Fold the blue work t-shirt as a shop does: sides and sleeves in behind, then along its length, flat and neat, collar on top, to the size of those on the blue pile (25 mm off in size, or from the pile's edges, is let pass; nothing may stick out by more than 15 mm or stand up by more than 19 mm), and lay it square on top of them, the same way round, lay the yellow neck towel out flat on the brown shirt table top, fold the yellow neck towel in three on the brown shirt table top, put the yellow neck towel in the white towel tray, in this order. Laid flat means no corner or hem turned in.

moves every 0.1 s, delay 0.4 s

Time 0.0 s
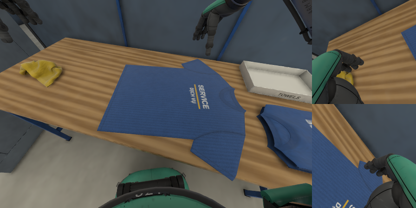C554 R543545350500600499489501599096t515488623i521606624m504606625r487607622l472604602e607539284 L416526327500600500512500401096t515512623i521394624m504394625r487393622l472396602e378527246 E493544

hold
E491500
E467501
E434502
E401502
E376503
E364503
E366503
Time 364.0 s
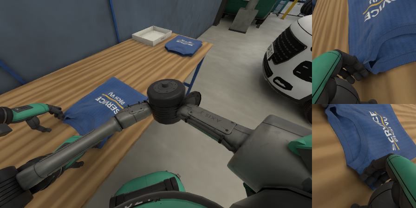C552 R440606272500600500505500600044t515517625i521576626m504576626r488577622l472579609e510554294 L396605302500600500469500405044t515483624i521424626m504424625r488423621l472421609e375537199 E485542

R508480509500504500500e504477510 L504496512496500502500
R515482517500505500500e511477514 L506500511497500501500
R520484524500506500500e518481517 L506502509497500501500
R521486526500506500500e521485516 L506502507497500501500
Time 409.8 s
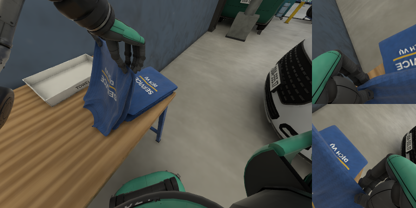C552 R482548324500600500557500582003t515534625i522552626m504552627r487548622l473549609e552486296 L448546366500600500442500418003t515466625i521447626m505448627r487451622l472451610e419540278 E485542

R508498505 L507498505
L504499502
hold
hold
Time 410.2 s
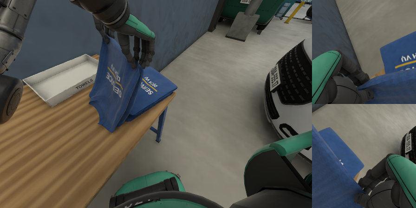C552 R488547328500600500557500582003t515534625i522552626m504552627r487548622l473549609e558486296 L454545371500600500442500418003t515466625i521447626m505448627r487451622l472451610e425536281 E485542

hold
L500499500
hold
hold
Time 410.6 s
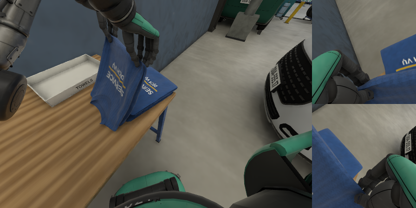C552 R489546329500600500557500582003t515534625i522552626m504552627r487548622l473549609e559486296 L456545372500600500442500418003t515466625i521447626m505448627r487451622l472451610e426535281 E485542

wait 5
R502499501 L502499501
R504499503 L504498503
R506498504 L506498504
R508498505 L507498505
R509498506 L508498506
R509498507 L509498507
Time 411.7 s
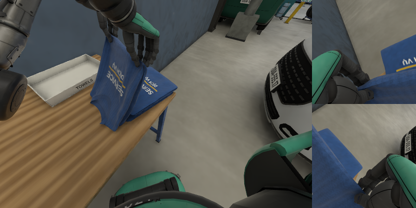C552 R490546330500600500557500582003t515534625i522552626m504552627r487548622l473549609e560487296 L456545372500600500442500418003t515466625i521447626m505448627r487451622l472451610e427534281 E485542

R509498507 L510498507
R509499507 L509498508
R508499507 L508499507
R508499506 L508499506
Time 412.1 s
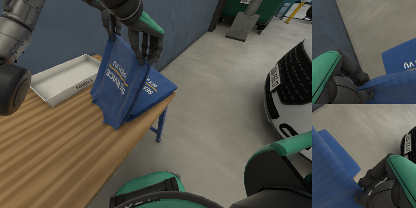C552 R494546332500600500557500582003t515534625i522552626m504552627r487548622l473549609e563487296 L460544375500600500442500418003t515466625i521447626m505448627r487451622l472451610e431531282 E485542

R506499504 L506499504
R504499503 L504499503e504491500
hold
R501499500
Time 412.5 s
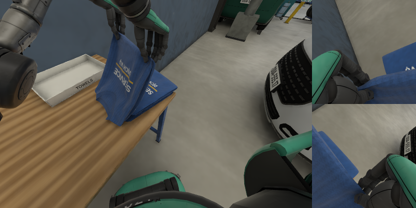C552 R497546335500600500557500582003t515534625i522552626m504552627r487548622l473549609e566488296 L463544378500600500442500418003t515466625i521447626m505448627r487451622l472451610e437526283 E485542

hold
hold
hold
hold
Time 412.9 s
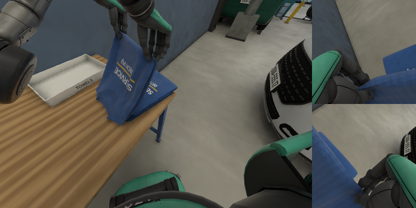C552 R498545336500600500557500582003t515534625i522552626m504552627r487548622l473549609e567488296 L464544379500600500442500418003t515466625i521447626m505448627r487451622l472451610e438524283 E485542

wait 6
R499499498 L499499498 B501499500
R498499497 L498499497 B502498499
R497500496 L496500496 B503497499
R496500495 L496500495500499500500 B504496499
R495500493 L495500494 B505495498
R494499492500499500500 L494499492 B506494498
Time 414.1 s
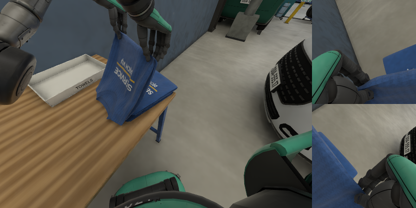C552 R498545336500600500557500582003t515534625i522552626m504552627r487548622l473549609e566488296 L464544378500600500442500418003t515466625i521447626m505448627r487451622l472451610e437525283 E485542

R494499491 L493500491 B506493498
R493499491 L491499490 B507492498
R492500490 L491499489500499500500 B508491497
R491500489 L490499488 B509490497
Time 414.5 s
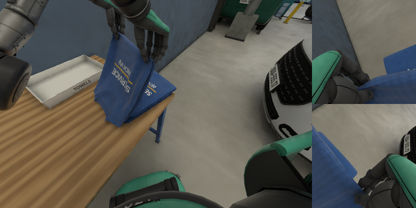C552 R496545333500600500557500582003t515534625i522552626m504552627r487548622l473549609e565488296 L462544376500600500443500418003t515466625i521447626m505448627r487451622l472451610e431529282 E485542

R490500488500499500500e492495497 L489501487 B510490496
R490499487 L489500486 B510490496
R489499486500499500500 L488499485499499500500 B510489496
R489499485 L487499485 B511488497
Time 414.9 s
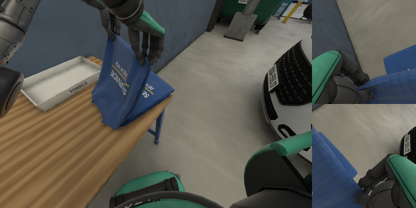C552 R492545329500600500557500582003t515534625i522552626m504552627r487548622l473549609e562487296 L458544371500600501444500417003t515466625i521447626m505448627r487451622l472451610e424534281 E485542

R489499484500499500500 L488499484500499500500 B511488496
R489500485 L488500485 B511488496
R488500485500499500500 L487500484 B512488496
R488499484 L486499484500499499500 B512488496
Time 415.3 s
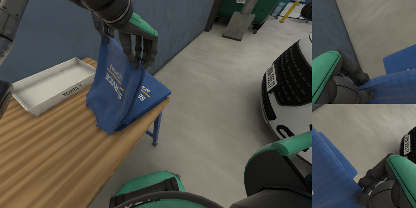C552 R487545323500600500556500583003t515534625i522552626m504552627r487548622l473549609e558485295 L452544365500600500445500417003t515466625i521447626m505448627r487451622l472451610e417539278 E485542

R488499485 L487499484 B512487496
R489499485500499500500 L487500484499499500500 B511487496
R490499485 L488499484 B511488496
R490500485499499500500 L489499485 B511489496
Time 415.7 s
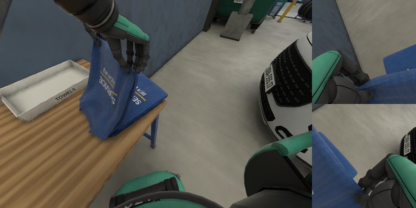C552 R482545317500600500554500584003t515534625i522552626m504552627r487548622l473549609e552484294 L447544358500600501446501416003t515466625i521447626m505448627r487451622l472451610e410543273 E485542

R489500485 L488499485500499500500 B511489497
R490500487500499500500 L488499486 B510489497
R491499487 L489500486 B510490497
R492499487 L491499487 B509490497
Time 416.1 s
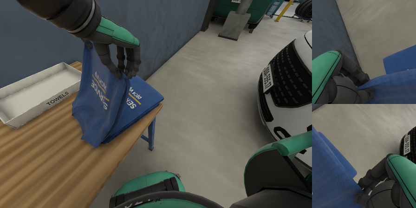C552 R477545310500600500553500585003t515534625i522552626m504552627r487548622l473549609e547483293 L442544351500600500446500416003t515466625i521447626m505448627r487451622l472451610e405546269 E485542

R492499488e491496494 L491499488499499500500 B508491497
R493500490500499500500 L492499489e491500491 B507492497
R494500490 L493499490 B507493497
R494499491 L493499491 B506493498
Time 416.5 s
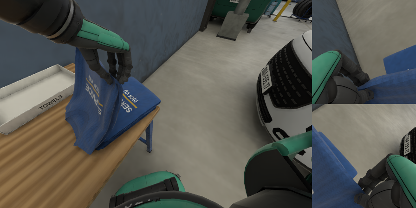C552 R473545305500600500553500585003t515534625i522552626m504552627r487548622l473549609e543483292 L437544345500600501447500415003t515466625i521447626m505448627r487451622l472451610e400548265 E485542

R495499493 L494500493 B505494498
R496499495 L496500494 B504496499
R497499495 L497499495 B504497499
R498500496 L497499496500499500500 B503498499
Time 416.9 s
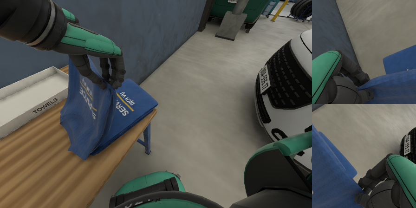C551 R470546301500600500552500586003t515534625i522552626m504552627r487548622l473549609e540482290 L434544341500600500448500415003t515466625i521447626m505448627r487451622l472451610e397549262 E485542

R499500498
hold
hold
L500499499
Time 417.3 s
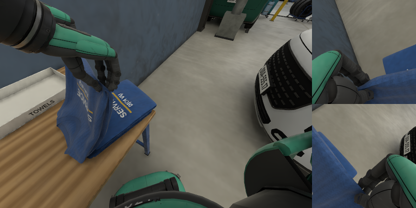C552 R469546299500600500552500586003t515534625i522552626m504552627r487548622l473549609e538482289 L432544339500600500448500414003t515466625i521447626m505448627r487451622l472451610e396549260 E485542

hold
hold
hold
hold
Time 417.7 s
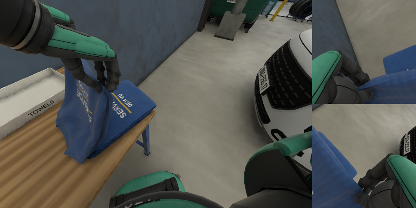C551 R469546299500600500552500586003t515534625i522552626m504552627r487548622l473549609e538482290 L432544339500600500449500414003t515466625i521447626m505448627r487451622l472451610e396549260 E485542

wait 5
R502499501 L502499501
R503499502 L503499503
R505500504 L505499505
R507500506 L507499506
R508499507 L508500507
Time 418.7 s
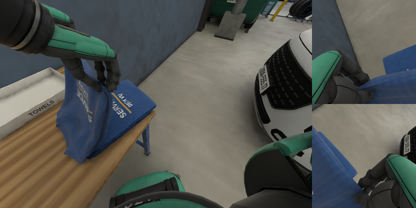C552 R469546299500600500552500586003t515534625i522552626m504552627r487548622l473549609e539482290 L432544339500600500449500414003t515466625i521447626m505448627r487451622l472451610e396549260 E485542

R509499508 L509500508
R509500508 L509499508
R509500508 L508499508501500500500
R508499507 L508499508
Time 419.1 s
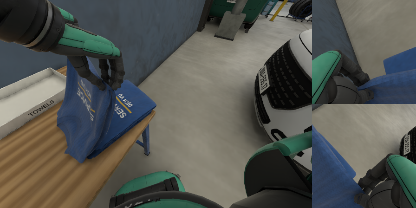C552 R471546302500600500552500586003t515534625i522552626m504552627r487548622l473549609e541482291 L435544342500600500449500414003t515466625i521447626m505448627r487451622l472451610e398549262 E485542

R507499506 L507500507
R506499505 L506499505
R504499503 L504499503
R502499501
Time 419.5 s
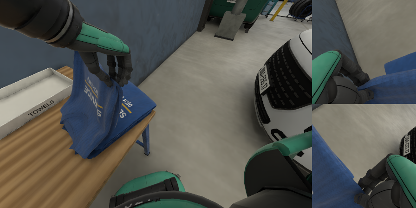C552 R475546305500600500552500586003t515534625i522552626m504552627r487548622l473549609e545482292 L438544345500600500448500414003t515466625i521447626m505448627r487451622l472451610e400548265 E485542

R501500500
hold
hold
hold
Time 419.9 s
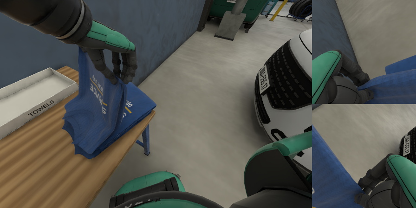C552 R477546307500600500552500586003t515534625i522552626m504552627r487548622l473549609e547483292 L440544347500600500448500414003t515466625i521447626m505448627r487451622l472451610e402547266 E485542

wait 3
R502502501 L503502502
R505505504 L505506504
R507509507499500501500 L507510507499500501500
R509513508 L509512508
R510515509499500501500 L511515509499500501500
R510517510498500501500 L510517509498500501500
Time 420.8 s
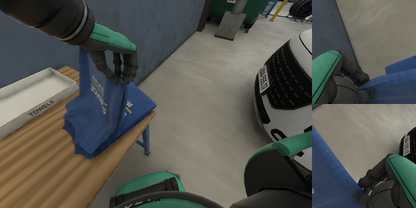C551 R478547308500600500552500586003t515534625i522552626m504552627r487548622l473549609e548483293 L441545348500600500448500414003t515466625i521447626m505448627r487451622l472451610e402548267 E485542

R510518510498500501500 L510518510498500501500
R510518509498500501500 L510519510498500501500
R510519509498500501500e510506505 L510519509
R510519509498500501500 L510519508499500501500
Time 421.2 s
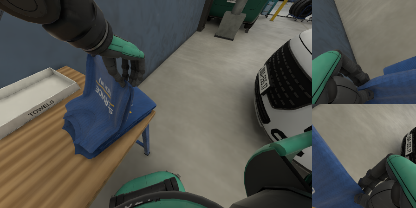C552 R482553311499600498552503586003t515534625i522552626m504552627r487548622l473549609e552486296 L445552352498600498448497414003t515466625i521447626m505448627r487451622l472451610e406549269 E485542

R509519508498500502500 L509519508498500502500
R509520508 L509520508498500502500
R509520509498500501500 L509520508498500501500
R508519508498500501500 L509520508498500501500
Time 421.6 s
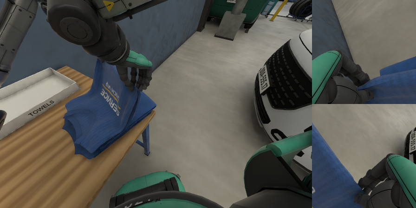C551 R486562315497600494551506586003t515534625i522552626m504552627r487548622l473549609e556490299 L449560356497600495448494414003t515466625i521447626m505448627r487451622l472451610e409551271 E485542

R509520507498500501500 L508520508498500502500
R508520507498500502500 L508520507
R508520508 L508520507499500501500
R507520507499501501500 L508520507498500501500
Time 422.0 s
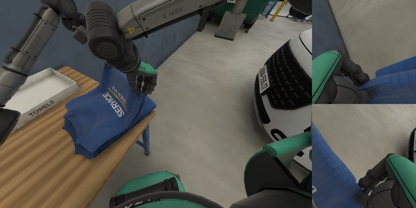C551 R489571319495600491551510585003t515534625i522552626m504552627r487548622l473549609e560494301 L453569359495599491449490415003t515466625i521448626m505448627r487452622l472451610e413553273 E485542

R507519506498501501500 L506518507498500501500
R506516506498500501500 L506516505499500501500
R505513504e503505502 L505513504
R503509503e500500500 L503509503499500501500
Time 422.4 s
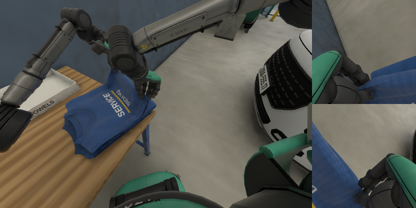C551 R493580322493599489551513585003t515534625i522552626m504552627r487548622l473549609e563499304 L456578362493599489449487415003t515466625i521448626m505448627r487452622l472451610e418554274 E485542

Re501500500 L501504501
hold
hold
hold
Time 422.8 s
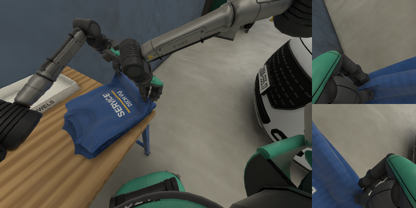C552 R495585324492599487551515585003t515534625i522552626m504552627r487548622l473549609e564501305 L458584364492599487449484416003t515466625i521448626m505448627r487452622l472451610e421555276 E485542

R500500500
L500500500
R501502500499500501500 L501502501
R502504501 L502504501
R504506503 L503506502499500500500
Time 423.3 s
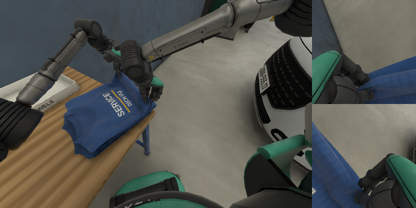C552 R495585324492599487551515585003t515534625i522552626m504552627r487548622l473549609e564501305 L458584364492599487449484416003t515466625i521448626m505448627r487452622l472451610e421555276 E485542

R504508503499500500500 L504508503499500501500
R504510504498500501500 L504510504499500501500
R504511504 L504511504498500501500
R505511504499500501500 L505511504498500501500
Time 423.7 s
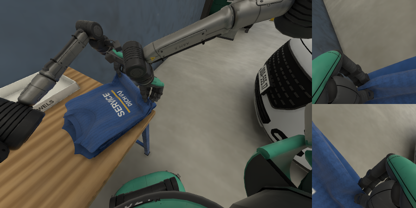C552 R496587325492599486551516585003t515534625i522552626m504552627r487548622l473549609e565502305 L459585365492599486449484416003t515466625i521448626m505448627r487452622l472451610e422555276 E485542

R505512504498500501500 L505511504499500501500
R504511504498500502500 L504511504499500501500
R503509504 L503510504498500501500
R503507503499501501500 L502507503
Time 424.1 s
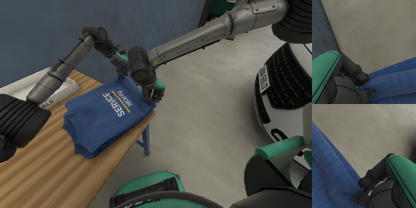C552 R497592326491598484551519584003t515534625i522552626m504552627r487548622l473549609e567505306 L461590366490598483449481416003t515466625i521448626m505448627r487452622l472451610e426555277 E485542

R502506501 L502505501499500501500
R501503500499500500500
L500501500
hold
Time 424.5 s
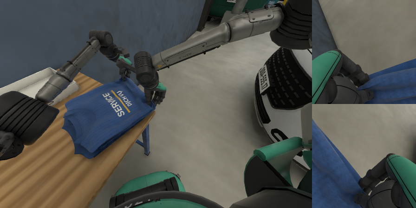C552 R499596328488598482550522584003t515534625i522552626m504552627r487548622l473549609e569507307 L462594368489598481449478417003t515466625i521448626m505449627r487452622l472451610e430554279 E485542

hold
hold
hold
hold
hold
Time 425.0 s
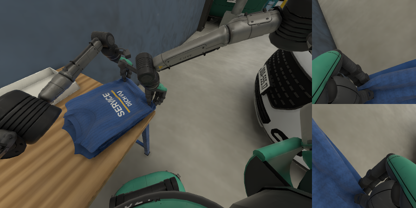C552 R499596328488597481550522583003t515534625i522552626m504551627r487548622l473549609e569508307 L462595368488597481449477417003t515466625i521448626m505449627r487452622l472451610e430554279 E485542

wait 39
R501502501 L500502501
R501503501 L501503502
R501503501 L501503501
R500503500 L500503500
R500502500
hold
hold
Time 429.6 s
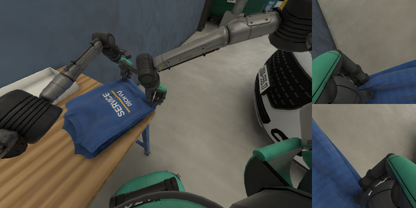C552 R499597328488597481550522583003t515534625i522552626m504551627r487548622l473549609e569508307 L463596369488597481449477417003t515466625i521448626m505449627r487452622l472451610e431554279 E485542

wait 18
R500502500 L500502501
L499503500
R497502498500499500500 L496503498500499500500
R494501497 L491502495500498500500
R491501495500498500500 L488501493500498500500
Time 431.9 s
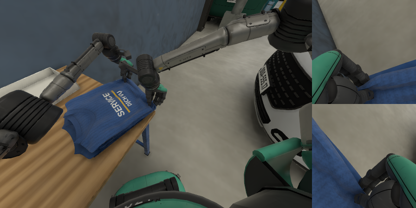C552 R499598328488597481550522583003t515534625i522552626m504551627r487548622l473549609e569508307 L463596369488597481449478417003t515466625i521448626m505449627r487452622l472451610e431554279 E485542

R489501494500498500500 L485501492500498500500
R489501494500497500500 L485502491500497500500e483504492
R490501494 L485501491
R493500496500499500500 L490501494
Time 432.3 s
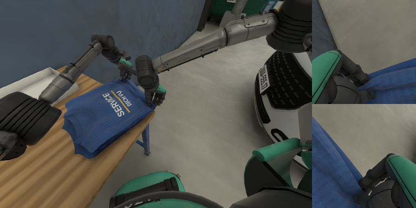C552 R498598328488597481549522584003t515534625i522552626m504551627r487548622l473549609e567509307 L461596367489597481451478416003t515466625i521448626m505449627r487452622l472451610e428556278 E485542

L495502497499499500500
hold
hold
hold
